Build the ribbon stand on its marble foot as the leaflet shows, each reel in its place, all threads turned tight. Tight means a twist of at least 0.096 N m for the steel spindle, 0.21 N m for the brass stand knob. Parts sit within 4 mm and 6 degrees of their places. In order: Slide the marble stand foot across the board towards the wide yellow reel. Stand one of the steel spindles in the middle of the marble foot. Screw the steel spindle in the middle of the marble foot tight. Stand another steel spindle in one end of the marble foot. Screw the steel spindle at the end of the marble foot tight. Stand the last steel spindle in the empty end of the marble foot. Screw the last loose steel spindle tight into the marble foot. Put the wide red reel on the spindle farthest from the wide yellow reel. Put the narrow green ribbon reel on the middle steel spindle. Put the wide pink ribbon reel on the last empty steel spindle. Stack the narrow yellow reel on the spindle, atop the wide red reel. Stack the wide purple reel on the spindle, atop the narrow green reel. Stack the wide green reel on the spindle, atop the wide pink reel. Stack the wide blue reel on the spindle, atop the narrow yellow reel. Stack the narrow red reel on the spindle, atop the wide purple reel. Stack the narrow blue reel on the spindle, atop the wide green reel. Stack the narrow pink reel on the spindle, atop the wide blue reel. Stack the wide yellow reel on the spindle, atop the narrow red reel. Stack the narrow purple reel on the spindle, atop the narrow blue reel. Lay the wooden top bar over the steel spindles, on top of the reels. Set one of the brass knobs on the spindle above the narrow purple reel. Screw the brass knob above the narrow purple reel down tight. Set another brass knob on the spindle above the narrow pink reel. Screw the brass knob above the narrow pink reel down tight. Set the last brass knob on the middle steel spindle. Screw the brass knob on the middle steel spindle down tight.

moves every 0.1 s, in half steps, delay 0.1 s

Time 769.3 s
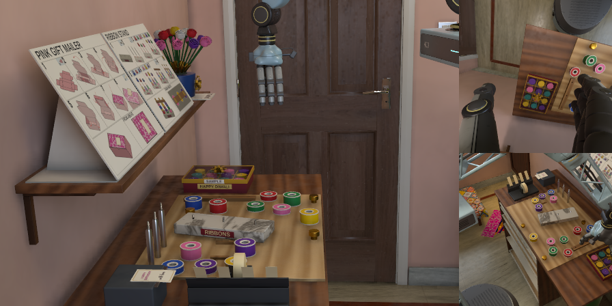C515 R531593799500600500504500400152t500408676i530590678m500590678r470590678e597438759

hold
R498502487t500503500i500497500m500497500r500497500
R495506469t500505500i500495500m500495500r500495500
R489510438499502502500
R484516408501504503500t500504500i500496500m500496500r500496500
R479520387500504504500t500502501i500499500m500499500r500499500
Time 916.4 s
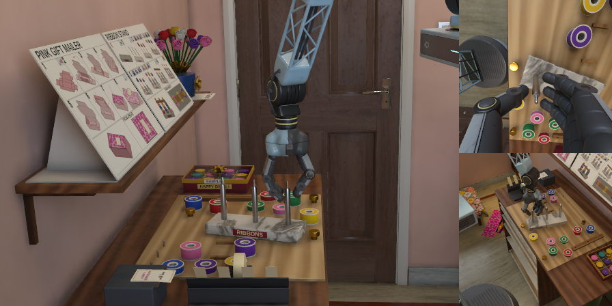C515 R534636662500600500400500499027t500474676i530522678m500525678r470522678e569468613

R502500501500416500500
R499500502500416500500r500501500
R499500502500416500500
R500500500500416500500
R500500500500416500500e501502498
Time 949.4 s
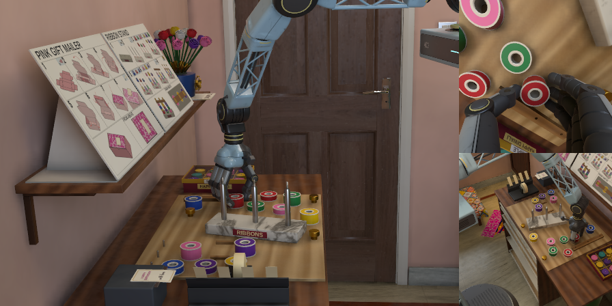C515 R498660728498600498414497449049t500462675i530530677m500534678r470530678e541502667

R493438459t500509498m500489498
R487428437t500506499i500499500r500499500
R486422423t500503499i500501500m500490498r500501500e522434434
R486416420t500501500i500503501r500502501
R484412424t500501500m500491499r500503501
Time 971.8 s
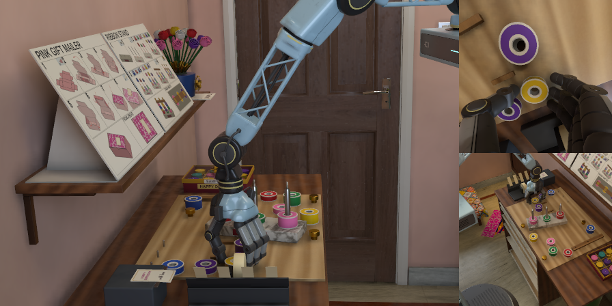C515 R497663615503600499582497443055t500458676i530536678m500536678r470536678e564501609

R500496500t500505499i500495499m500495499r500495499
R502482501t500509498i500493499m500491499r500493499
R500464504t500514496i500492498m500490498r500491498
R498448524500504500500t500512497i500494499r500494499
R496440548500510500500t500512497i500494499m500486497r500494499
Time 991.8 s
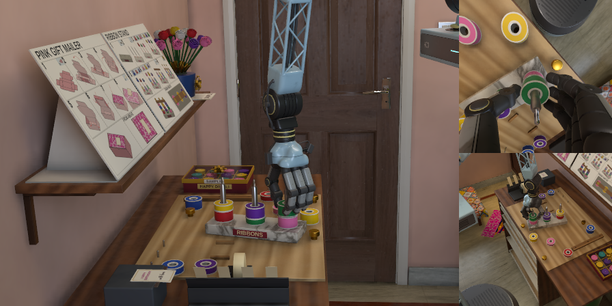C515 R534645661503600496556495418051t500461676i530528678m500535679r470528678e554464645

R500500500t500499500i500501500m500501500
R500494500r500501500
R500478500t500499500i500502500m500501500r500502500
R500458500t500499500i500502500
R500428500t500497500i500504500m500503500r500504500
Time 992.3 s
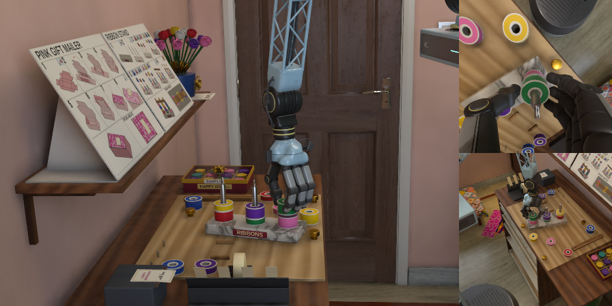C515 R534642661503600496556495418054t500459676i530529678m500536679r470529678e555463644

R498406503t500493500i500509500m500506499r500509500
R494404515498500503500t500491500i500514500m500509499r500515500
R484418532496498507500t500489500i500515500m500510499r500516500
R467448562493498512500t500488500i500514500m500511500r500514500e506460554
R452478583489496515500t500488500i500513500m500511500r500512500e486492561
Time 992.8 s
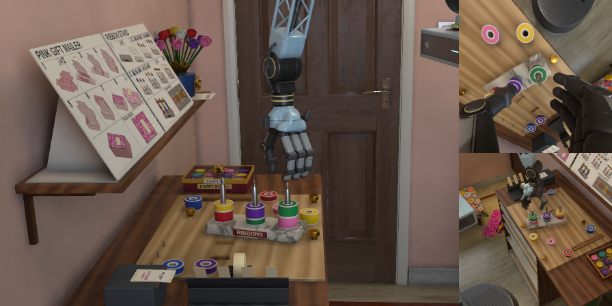C515 R531620666499600494557496418074t500449676i530545678m500546678r470545678e565445643

R446496594487496518500t500488500i500512500m500511500r500512500e473516559
R443500596486496520500t500490500i500510500m500509500r500510500e468520572
R441500600485496522500t500494500e468518597
R439500606484496523500t500498500e470522609
R438506608485496522500t500501500e471530608
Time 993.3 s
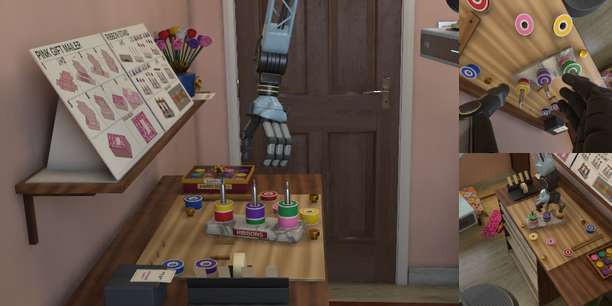C515 R516619690483597481561496421101t500436676i530560678m500560678r470560678e559447661

R434510603488496521500e472540601
R429524595490496517500
R425538591492498514500
R420552583495498509500
R418562575497498505500
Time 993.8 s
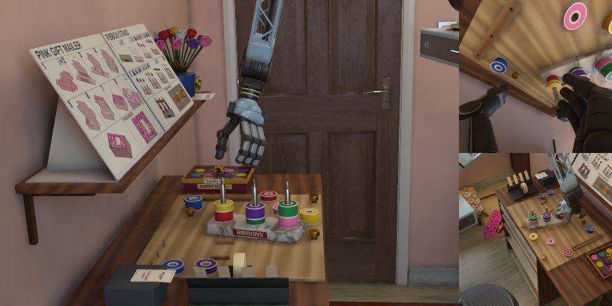C515 R497625715470591471564497423100t500437676i530560678m500560678r470560678e550459686

R416568567498498503500
R418572563499498502500
R424570556
R434566543
R453554522
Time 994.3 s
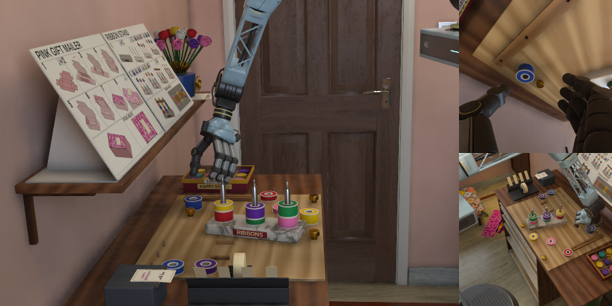C515 R475643732470590469566496425100t500437676i530560678m500560678r470560678e543486699

R472544505501500503500
R487526495
hold
R499500497
hold
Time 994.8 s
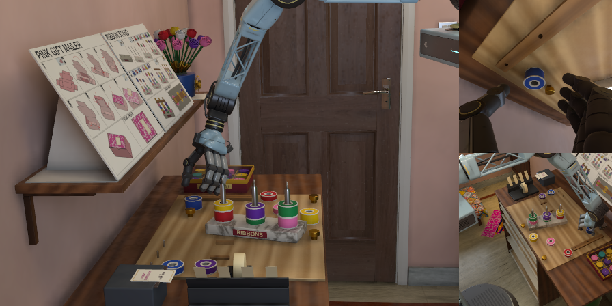C515 R470651733470590469566496425100t500437676i530560678m500560678r470560678e542499701

hold
hold
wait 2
R498500499
hold
hold
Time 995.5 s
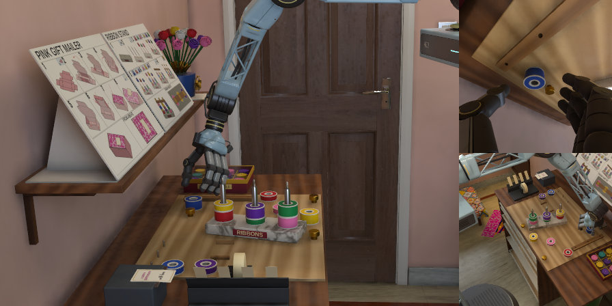C515 R470651733469590469566497425100t500437676i530560678m500560678r470560678e542499701

hold
R498514496t500504500i500497500m500498500r500497500
R491530492t500507500i500494500m500494500r500494500
R488538489t500510500i500491500m500491500r500491500
R487534490t500510500i500489500m500489500r500489500
R491526492i500489500m500489500r500489500
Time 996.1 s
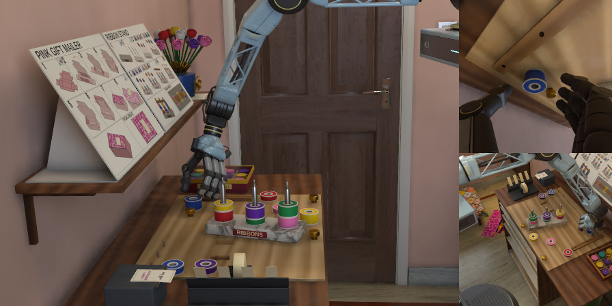C515 R468656732470590469566496425090t500442676i530555678m500555678r470555678e541504701

R494522494t500506500i500489500m500489500r500489500
R496514495t500507500i500489500m500489500r500489500
R498506496t500509500i500488500m500488500r500488500
Rt500511500i500495500m500495500r500495500
Rt500511500i500495500m500495500r500495500
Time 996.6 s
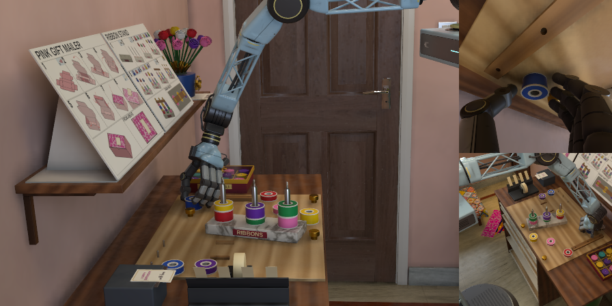C515 R466661730469590469566497425062t500453676i530538678m500538678r470538678e541509701

R500502500t500502499m500497499
R500498500t500506498i500494499m500493499r500494499
R502484501t500511497i500491498m500491498r500492498
R501466498502502501500t500515496i500491498m500490498r500492498
R505452487502512501500t500513497
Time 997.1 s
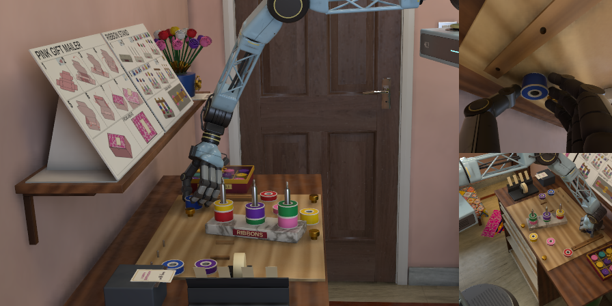C515 R467660730469590469566497425050t500461675i530530677m500534678r470530677e541508701

R511446472500522500500t500511498i500496500m500487498r500496500
R519442458500534500500t500508499i500498500m500487498
R524440447501542498500t500506499i500499500m500488498r500500501
R527440441501544498500t500503500i500501500m500489498r500502501
R528440440498546499500t500502500i500502501m500490498r500503501
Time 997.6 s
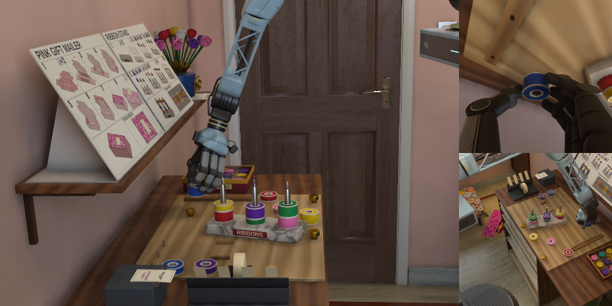C515 R470645722462590478547498412049t500464675i530525677m500536679r470524677e542487691

R526440443498546499500t500501500i500503501m500491498
R526440443501546498500t500501500i500503501m500492499r500503501
R525442440501546498500t500501500m500493499r500502500
R526442439501546498500
R527444441500546500500
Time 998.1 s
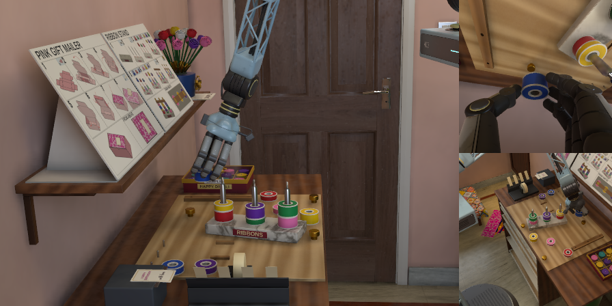C515 R477630707457590495506497400050t500461676i530528678m500534679r470528678e548465674

R525446440500548500500t500504499
R525456436501550498500m500493499
R525466436501550498500t500505499r500499500
R525480436500550500500
R524492438500550500500m500493498
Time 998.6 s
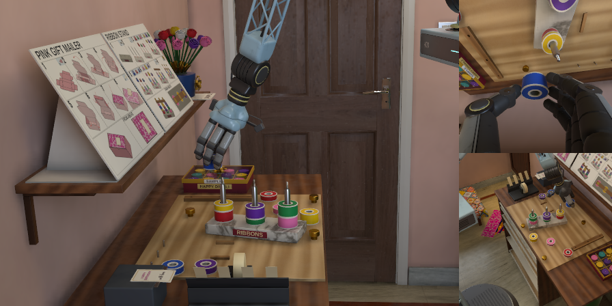C515 R485617692459590514462497408050t500461676i530528678m500534679r470528678e558452651

R521498443501544498500t500504499
R517502454501536498500
R511510472500524500500
R505518487502514501500
Rt500505499i500499500
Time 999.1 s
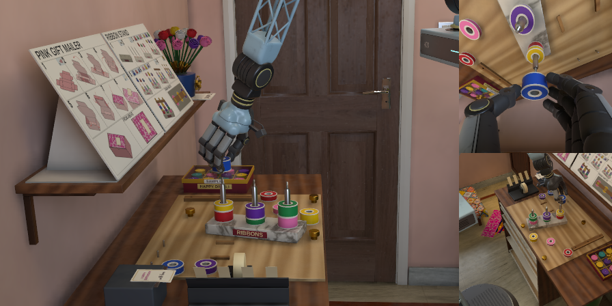C515 R490616679467590528432497427050t500461676i530528678m500534679r470528678e564453634

R499504497
hold
R502500501
hold
hold
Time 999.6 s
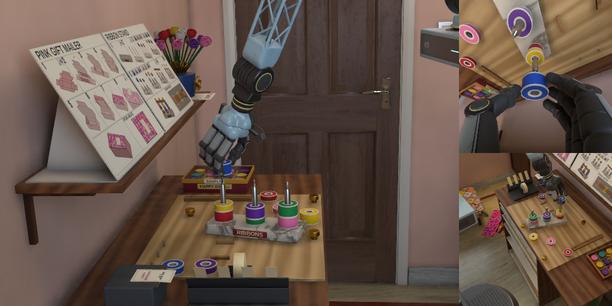C515 R490618679467590529430498429050t500461676i530527678m500534679r470528678e564455631

R500516500499498502500
R500532500498498503500
R501548498
R498556499
R502564501
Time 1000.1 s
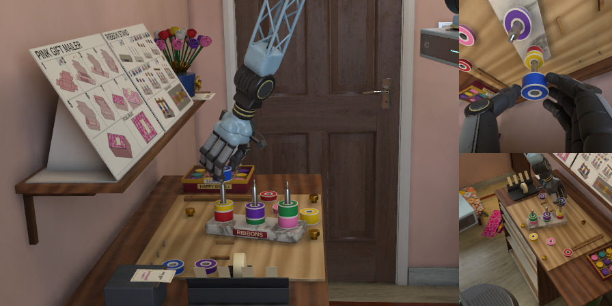C515 R490624678466590528431496428050t500461676i530527678m500534679r470528678e562461629

R500566500
R500556500
R500538500
R502518501
hold
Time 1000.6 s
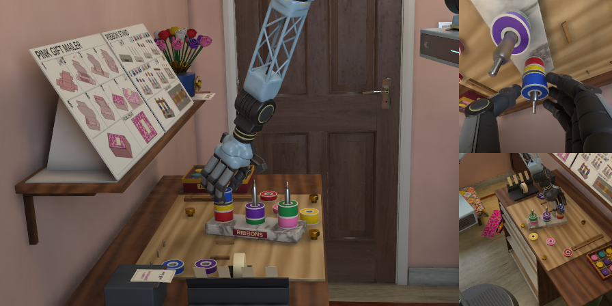C515 R490639678466590528430496428050t500461676i530527678m500534679r470528678e559475626

hold
Rt500503500m500494499
R500500500t500501500m500498500
Rt500499500m500501500
R500496500i500501500r500501500
R503480499t500499500i500502500m500501500r500502500
R507462500t500499500m500501500
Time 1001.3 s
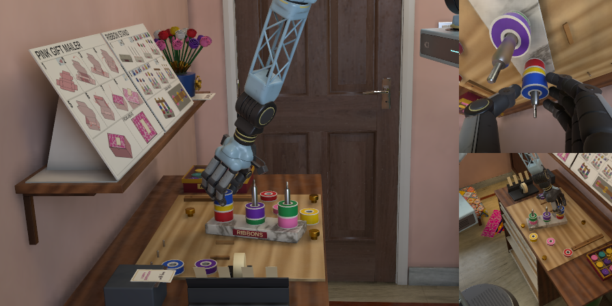C515 R490640678466590528431496428052t500460676i530527678m500536679r470528678e559476625

R530446496t500497500i500504500m500503500r500504500
R550440497500498500500t500493500i500509500m500506500r500509500
R561446507497494498500t500490500i500515500m500509499r500515500
R557458530496490495500t500489500i500516500m500510499r500516500
R544478560492484491500t500488500i500515500m500511499r500515500e486450577
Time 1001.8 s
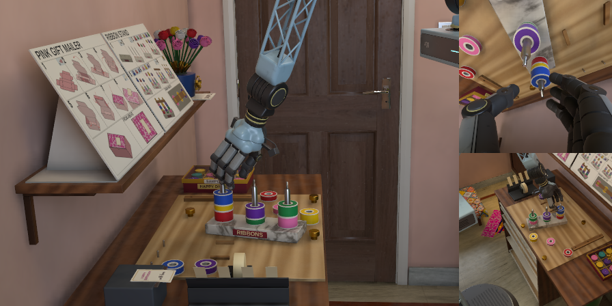C515 R500627678465590527432495427064t500454676i530537678m500541679r470537678e564462624

R530492580491478488500t500488500i500513500m500511500r500513500e470462609
R524498587490476485500t500488500i500512500m500511500r500512500e464470627
R522500586490476485500t500490500i500510500m500510500r500510500e469476623
R521500584490476485500t500494500m500506500r500506500e475484612
R521500581492476486500t500498500e481490602
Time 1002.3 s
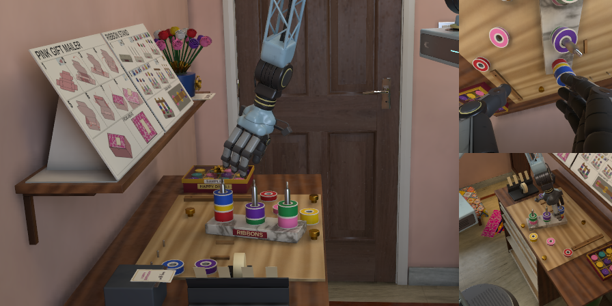C515 R508624697471595514447496415096t500438676i530557678m500557678r470558678e558453648

R522500579493478484500t500501500e486488605
R524508583493476484500e484500604
R526518591494474483500e481520586
R532536592494474483500
R534550586496474484500
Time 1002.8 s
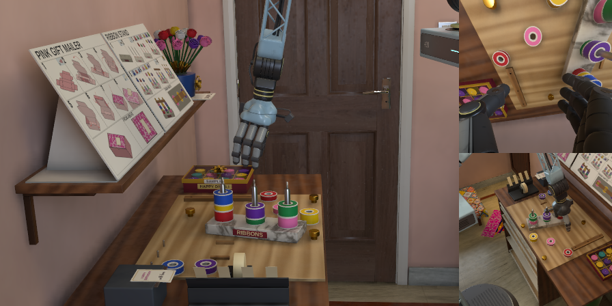C515 R514625719483598502467496406100t500437676i530560678m500560678r470560678e553453673

R536562578497476485500
R537572572497478485500
R534574561498482487500
R526570547499484490500
R516556528501490494500
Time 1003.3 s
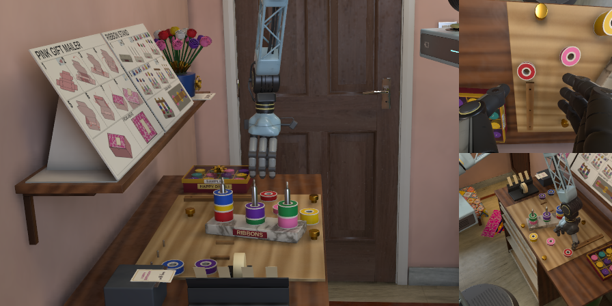C515 R523642739497600497487496401100t500437676i530560678m500560678r470560678e545473687

R507544511
R501526503
hold
hold
hold
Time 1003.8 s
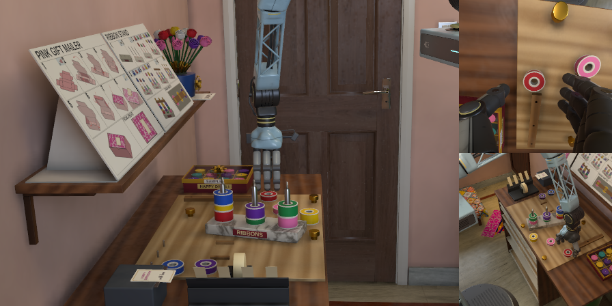C515 R526652743500600497491497400100t500437676i530560678m500560678r470560678e543482690

R501516498t500501500i500499500m500499500r500499500
R502532501t500505500i500496500m500496500r500495500
R502540501t500508500i500492500m500493500r500492500
R499536502t500511500i500490500m500490500r500490500
R503532499t500510500i500489500m500489500r500489500
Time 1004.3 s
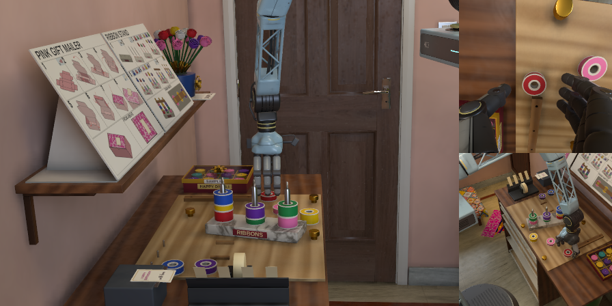C515 R526657743500600497491497400093t500440676i530557678m500557678r470556678e542487691

R500524500500500500500i500489500m500489500r500489500
R500516500t500506500i500488500m500488500r500488500
Rt500507500i500488500m500488500r500488500
Rt500510500i500489500m500489500r500490500
R500500500t500511500i500495500m500495500r500495500
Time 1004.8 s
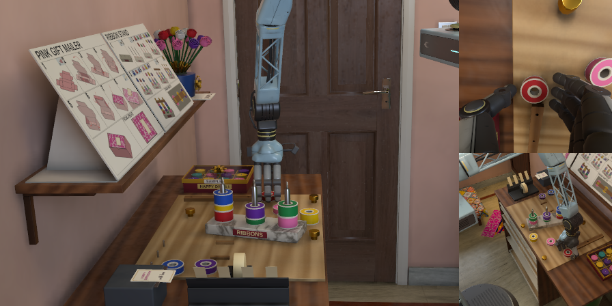C515 R526663743500600497491497400065t500451676i530539678m500540678r470539678e541492692

Rt500503500i500499500m500499500r500499500
R500498500t500504499i500497500m500496500r500497500e501494505
R501480498t500509498i500494499m500492499r500493499e503480502
R501462494t500515496i500491498m500490498r500491498
R495446472
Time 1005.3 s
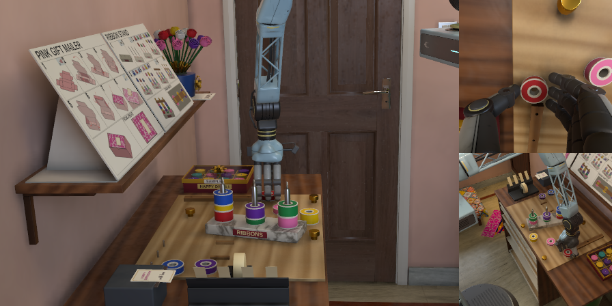C515 R526662743500600497491497400051t500460676i530532678m500534678r470532678e542490693

R488440445t500513497i500494499m500487497r500494499
R482434418t500509499i500497500m500488498r500497500
R480432406t500507500i500499501r500499501
R480428401t500504500i500501501m500489498r500502501
R480426401t500502500i500502501m500490498r500503501
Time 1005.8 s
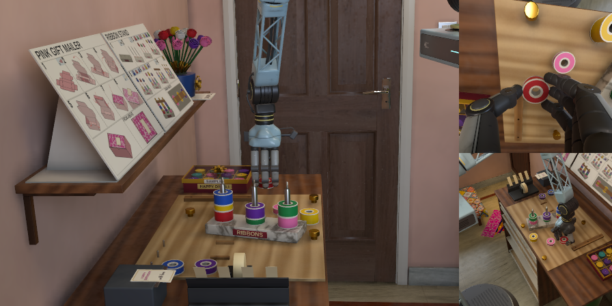C515 R523646727500600497491497400049t500464675i530524677m500536679r470524676e545475677

R480424401t500501499i500503500m500491498
R479424403t500501500m500492499r500503501e537440411
R479428400t500501500i500503501m500493499
R477434399
R478452393t500504499i500501500m500493498
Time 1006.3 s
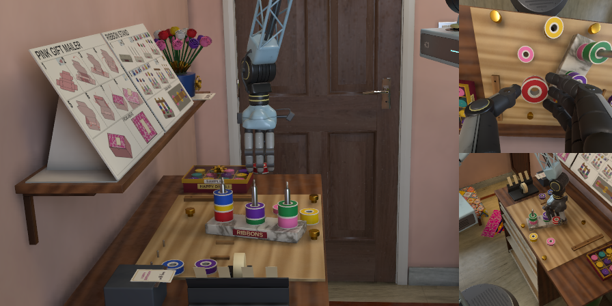C515 R518626701500600497491497400050t500460676i530527677m500534679r470527678e554458653

R477470388
R480486399
R482498414t500505499i500499500
R488510445t500506499m500493499r500499500
R494518471
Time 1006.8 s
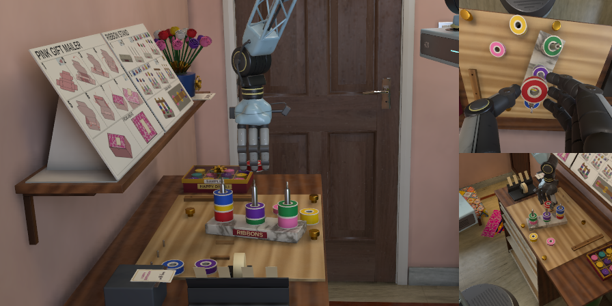C515 R513618674500600498491498400050t500460676i530528677m500533678r470528678e564455631

R496514491i500499500
Rm500492498
hold
Rt500504499
R500502500i500501500m500493499
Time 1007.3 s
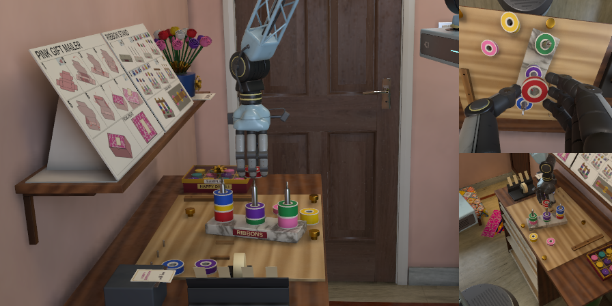C515 R512621670500600497491497400050t500461676i530527677m500534679r470527678e564458629

R502516501497500501500r500501500
R502532501496500500500e480514528
R501546503496500500500e475526527
R498556503e474540517
R500564500i500499500m500492498r500499499e474548513
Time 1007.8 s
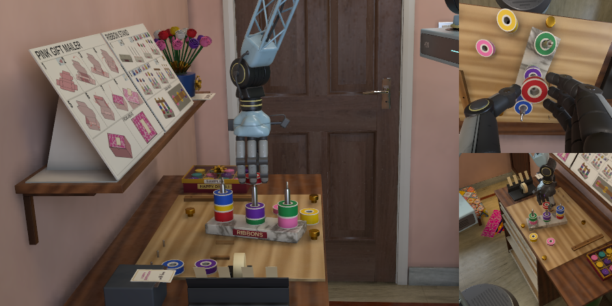C515 R512627670500600495491495401050t500461676i530528678m500534679r470528678e561461633

R501566498t500505499e474550513
R502556501e480542511
R501538503t500506499e486526513
R500518500
hold
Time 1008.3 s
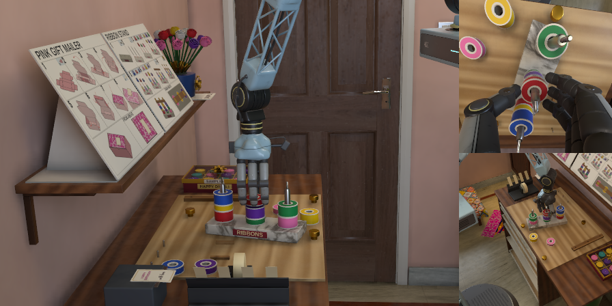C515 R512642670500600495491495401050t500460676i530527677m500533678r470527677e555472635

hold
hold
R500500500t500505499m500494499
R500502500t500502500m500498500
R500500500t500499500m500501500
R500494500i500501500r500501500
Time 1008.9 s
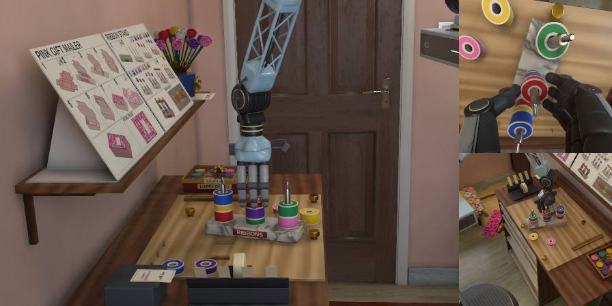C515 R512643670500600495491495401051t500460676i530527677m500534679r470527677e555473636

R500480500t500499500i500502500m500501500r500502500
R496466495499498502500t500499500r500502500
R481458480497494510500t500496500i500504500m500503500r500504500
R464458463493492517500t500492499i500509500m500507499r500509500
R448462450491488525500t500489499i500515500m500510499r500515500
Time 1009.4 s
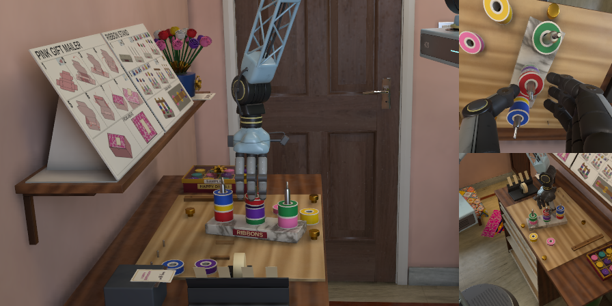C515 R509635667495600493494493400057t500456676i530530678m500537679r470530677e557467636

R443468442489484528500t500489500i500517501m500511500r500517501
R450478451487486527500t500490500i500516500m500511500r500516501
R460486461486488524500t500490500i500513500m500511500r500514500
R464490466486488524500t500491500i500510500m500510500r500510500
R464494463485488526500t500495500m500506500e496516486
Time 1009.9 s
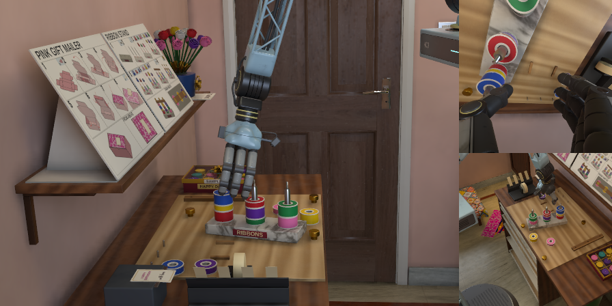C515 R496629654475595481509482402088t500442676i530553678m500553678r470553678e556457649

R460500461485486531500t500498500r500503500e497534457
R457502459483484534500t500501500e493546457
R450508455481480537500t500502500i500501500r500501500e486560469
R443516451479478536500e478574483
R437534445482478531500
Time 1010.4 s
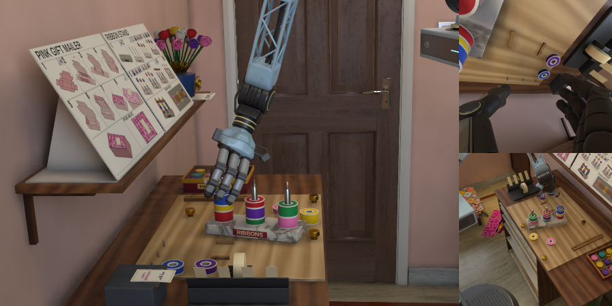C515 R484629642455580461530473409094t500439676i530557678m500557678r470557678e554465643

R435552440486478524500
R440570440491482516500
R442578444496486507500
R450574451498488503500
R458564457499492502500
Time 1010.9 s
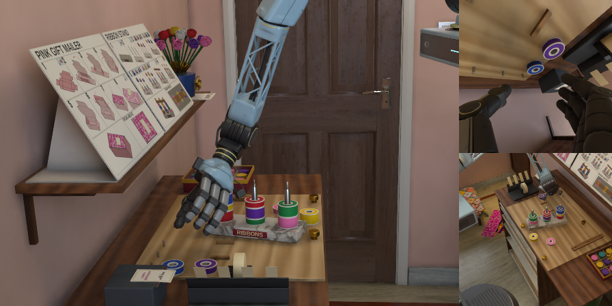C515 R468644626452570447548471418094t500440676i530557678m500557678r470557678e548490642

R470548467498496499500
R481532477
R491516488
hold
R500500500
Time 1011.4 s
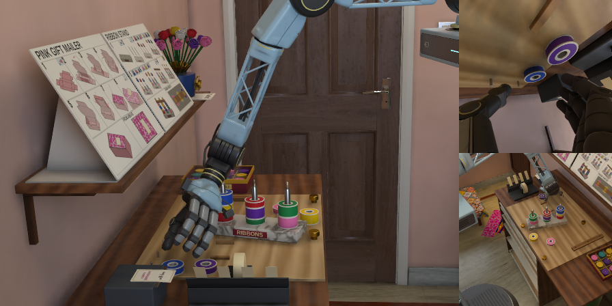C515 R462654620454569445551470419094t500440676i530557678m500557678r470557678e546503643

hold
hold
hold
R493510492t500504500i500497500m500497500r500496500
R486522485t500507500i500493500m500494500r500493500
R483528481t500510500i500490500m500490500r500490500
